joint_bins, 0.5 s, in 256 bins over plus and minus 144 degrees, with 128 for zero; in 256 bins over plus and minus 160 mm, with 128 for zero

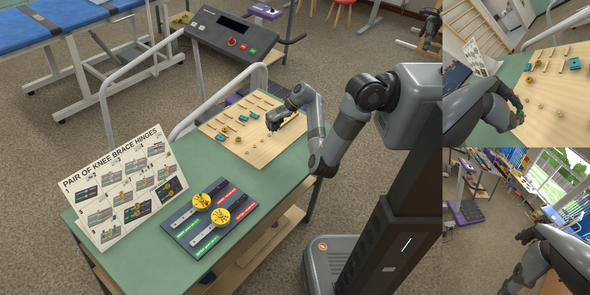R joints 86 79 -53 120 -102 99 -102, 472 -155 475, -1 -1 -100, 94 -34 0, 96, tips 17 -13 122, 29 106 123, 6 107 125, -18 107 121. L joints -15 17 -3 116 -21 -108 98, 354 434 113, 0 0 -100, 19 -98 0, 0, tips 17 -34 123, 24 -56 125, 6 -44 64, -14 -43 57. Torso joints 770. Base. Camera -823 680 1142, 72 -1 -70, -1 -100 0

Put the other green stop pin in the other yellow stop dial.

128 128 128 128 128 128 128 255 128 128 128 128 128 128 128 128 128 128 128 128 114 126 140 134 132 132 129 0 128 128 128 128 128 128 128 127 127 128 128 128 128 128 128 128
